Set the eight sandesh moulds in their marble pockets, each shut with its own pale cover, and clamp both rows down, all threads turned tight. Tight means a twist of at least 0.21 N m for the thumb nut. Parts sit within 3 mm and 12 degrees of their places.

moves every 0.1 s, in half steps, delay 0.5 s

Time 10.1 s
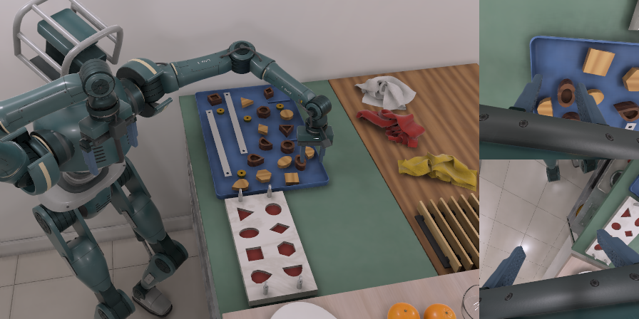C543 R433706463499600500561500579110e365672438 L564797560500600500400500498051e506725604

L491502518500436500500e493490515
L490504517500428500500e490504521
L488506518501428502500e490516524
L489508520501430502500e492508517
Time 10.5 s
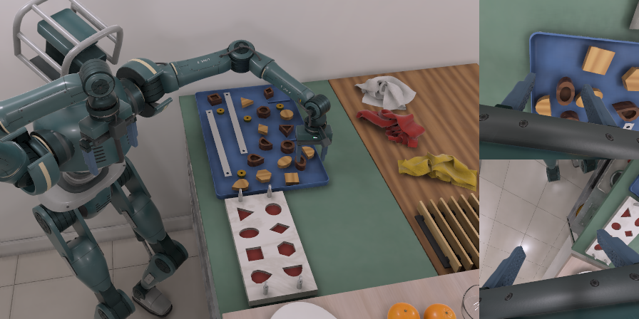C543 R433706463499600500561500579110e365672438 L562797563500600500401500486073e504725607

L490508517500428500500e491504518
L492510513502428499500e490504517
L492512513500428500500e495502511
L493516512500428500500
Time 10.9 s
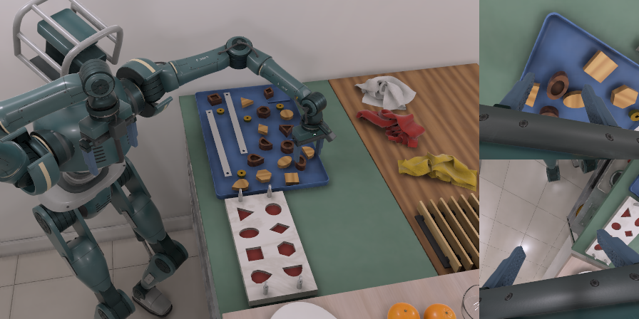C543 R433706463499600500561500579110e365672438 L560798566500600500417500445073e502726611

L495518511500430500500
L496518508501436502500
L498516504501446502500
L498512501500464500500
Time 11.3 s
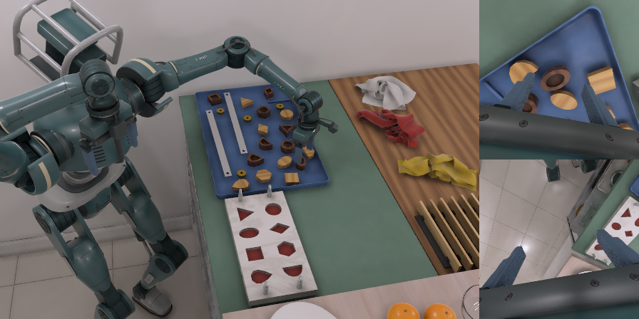C543 R433706463499600500561500579110e365672438 L558800570500600500463500407073e501727615

L500510500500482500500
L500516500500494500500
L500522500
L500522500
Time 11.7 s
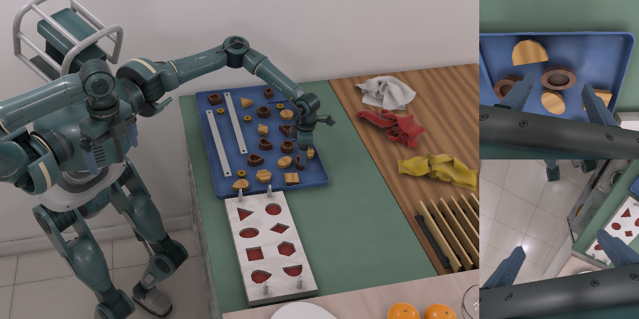C543 R433706463499600500561500579110e365672438 L557804572499600501509501400073e501728615

L500516500
hold
hold
hold
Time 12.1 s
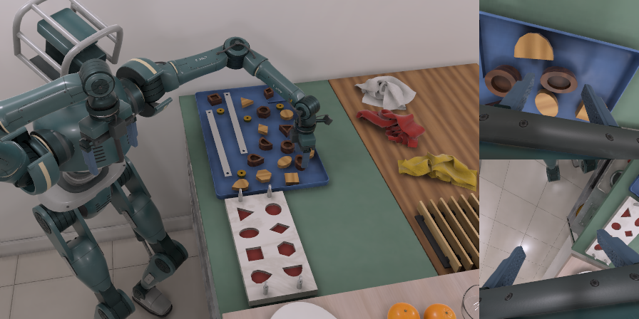C543 R433706463499600500561500579110e365672438 L557807572499600500517501402073e501729615

L500500500500500500476
hold
hold
hold
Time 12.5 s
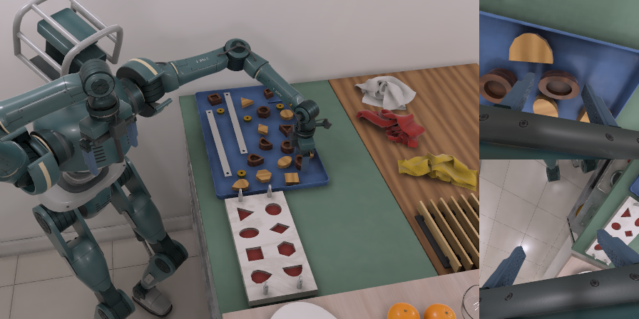C543 R433706463499600500561500579110e365672438 L557810572500600500517501401073e501729614

hold
hold
L500488500
L498464497
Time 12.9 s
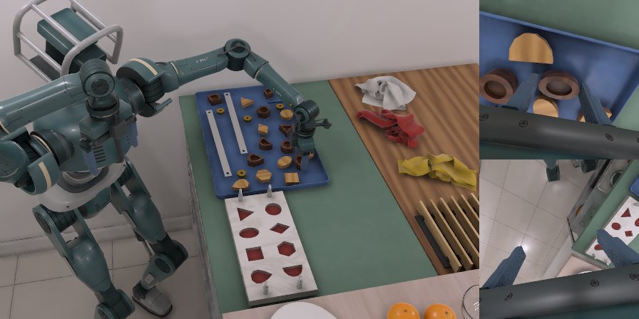C543 R433706463499600500561500579110e365672438 L557810572500600500517501401060e501729614

L491438484500506500500
L480420468500518500500
L469418444500532500500
L457434423502544499500e508472480
L450456406500552500500e515472465
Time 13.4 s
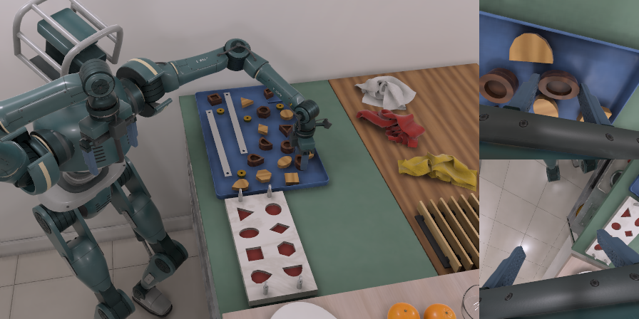C543 R433706463499600500561500579110e365672438 L557808572500600500517501401059e501729615

L445478402501554502500e518476456
L443490396501556502500
L443496396498554501500
L443500396498554501500
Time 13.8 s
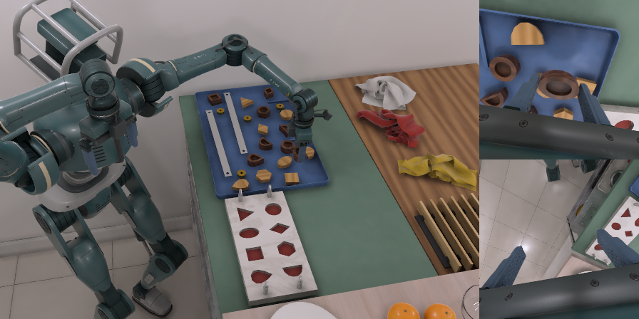C543 R433706463499600500561500579110e365672438 L552792562500600500500500400059e501724614

L443502399498554501500
L443502396498554501500e516486421
L443502396500554500500
L443506396499554498500
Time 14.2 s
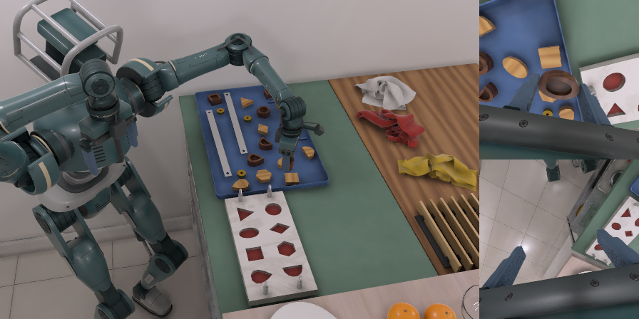C543 R433706463499600500561500579110e365672438 L539787538500600501455501410059e505720603

L443514396497554499500
L448526407498552501500
L457540423500546500500
L469546444498534501500
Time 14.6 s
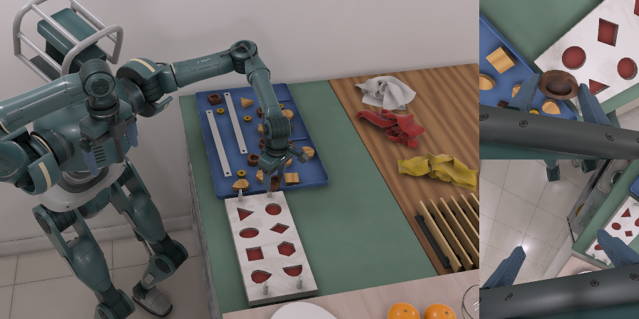C543 R433706463499600500561500579110e365672438 L528787518500600501427501432059e509717586

L484542470498518501500
L495530489e499510484
L499516498499502498500
hold
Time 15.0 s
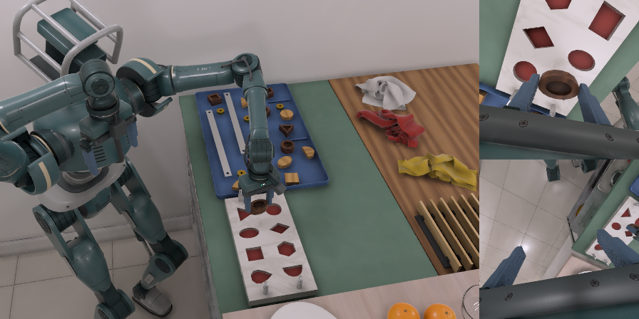C543 R433706463499600500561500579110e365672438 L516791497500600501406500466059e509720567

hold
hold
L500500500500502500500
L497504499500506500500
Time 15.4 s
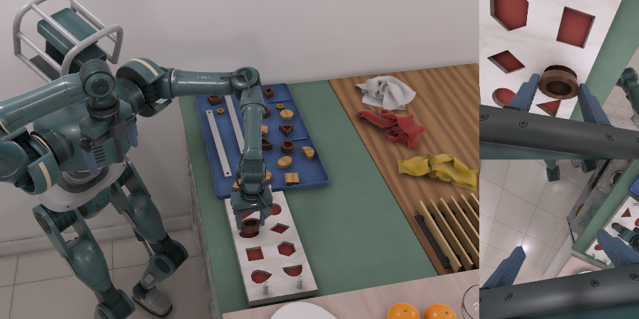C543 R433706463499600500561500579110e365672438 L513799491500600500403500478059e509723562

L494508499500508500500
L497510499
L500512500
L500512500
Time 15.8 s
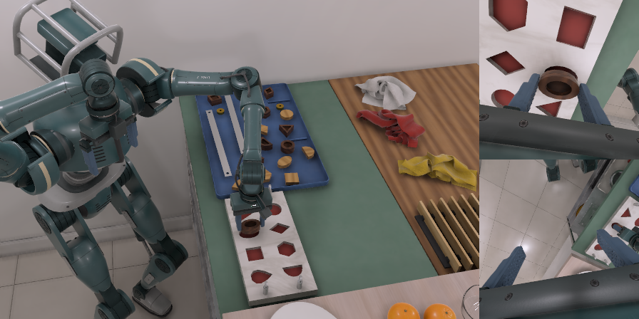C543 R433706463499600500561500579110e365672438 L513800491501600500402500478059e509723563

L498510501
L500510500
L500510500
L500510500
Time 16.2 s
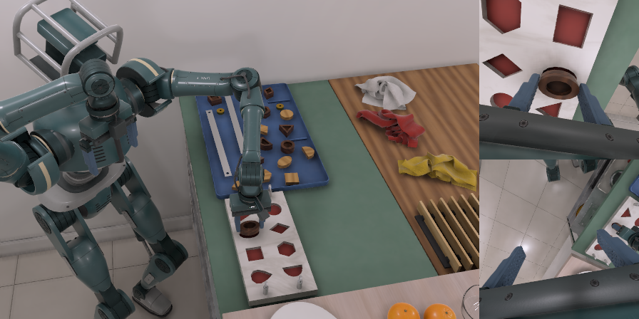C543 R433706463499600500561500579110e365672438 L513802491501600500402501482059e509724562

L500510500
L500510500
L500508500
hold
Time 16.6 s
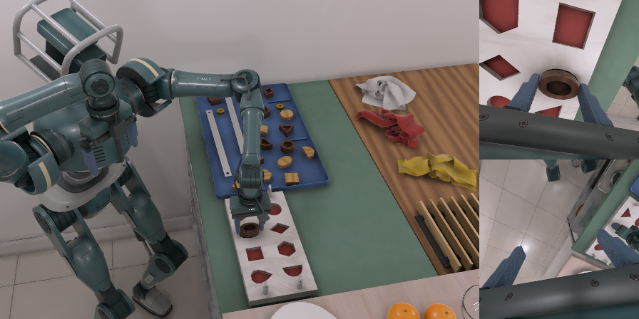C543 R433706463499600500561500579110e365672438 L512804491500600500402500482059e509725562

hold
L500500500
hold
L500500500500500500510
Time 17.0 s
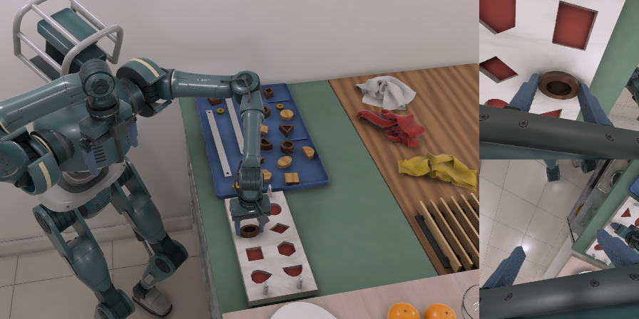C543 R433706463499600500561500579110e365672438 L512806491500600500402500482059e509726562

L500500500500500500509
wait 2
L501488502
L503464508
L510444529500504500500
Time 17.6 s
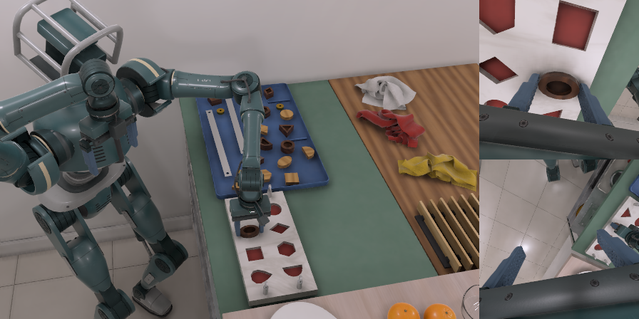C543 R433706463499600500561500579110e365672438 L512806491501600500402500482068e509726562

L523434559500512500500
L531442585500520500500
L539460604501528502500e498484603
L543480613501534502500e492494605
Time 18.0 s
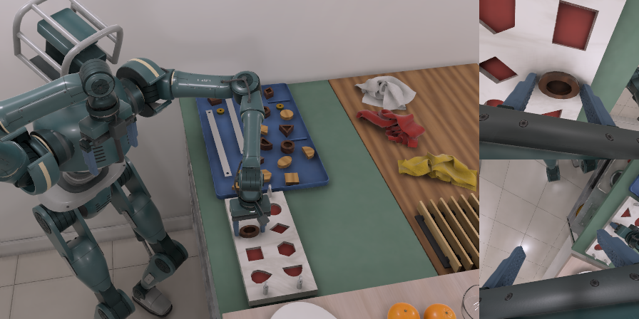C543 R433706463499600500561500579110e365672438 L513804491501600500402500482068e509724563

L545492615501536502500
L546498617500536500500
L545500615500536500500
L543502613502536499500
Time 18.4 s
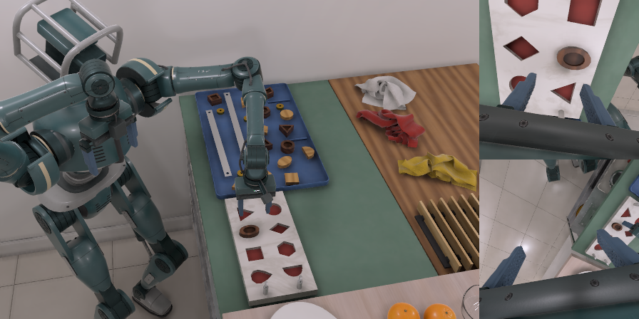C543 R433706463499600500561500579110e365672438 L518792505501600500400501493068e510719581

L543502616503536501500
L543508616501536502500
L543518613500536500500
L539534604502534499500
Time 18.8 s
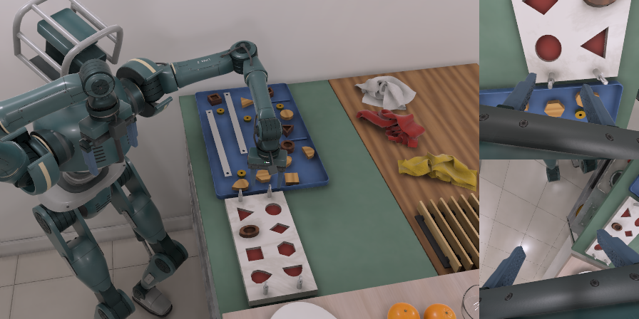C543 R433706463499600500561500579110e365672438 L527790530500600499402500519068e505722604

L533550584502530499500
L524554556500522500500
L513550530500514500500e495502503
L504534509
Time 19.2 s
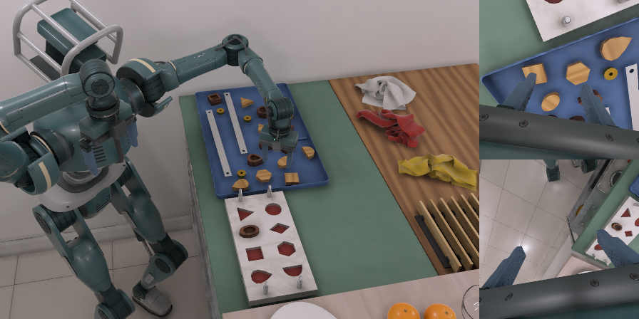C543 R433706463500600500561500579110e365672438 L536791555500600500410500544068e497728621

L501514502
hold
hold
hold
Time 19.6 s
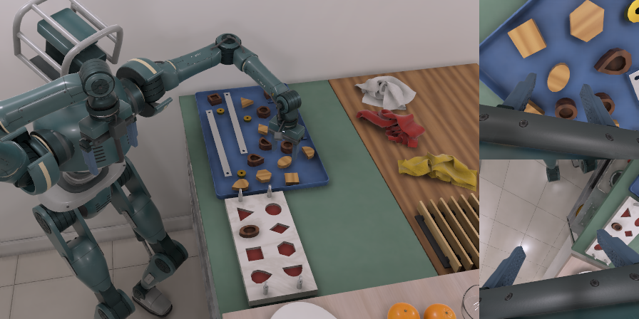C543 R433706463499600500561500579110e365672438 L543801571500600500421500561068e494731625

L501512497502502499483
L502526496502504499500
L502530499
L500524500
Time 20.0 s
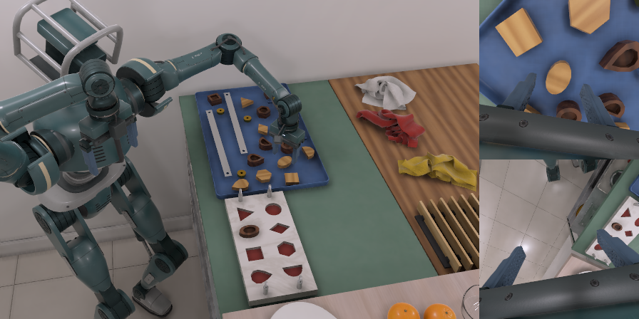C543 R433706463499600500561500579110e365672438 L543804572500600500422500562068e494730625

L500512500
L500504500
hold
hold
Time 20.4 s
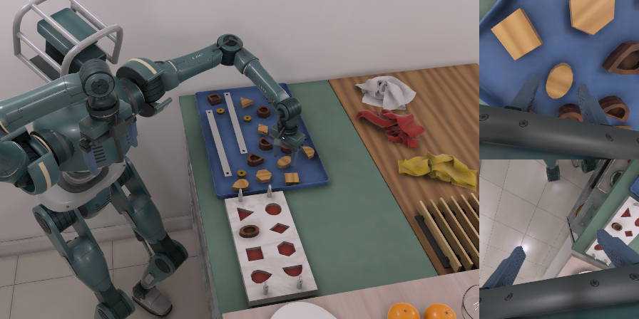C543 R433706463499600500561500579110e365672438 L543809572500600501423500564051e495731624

L500500500500500500476
hold
hold
hold
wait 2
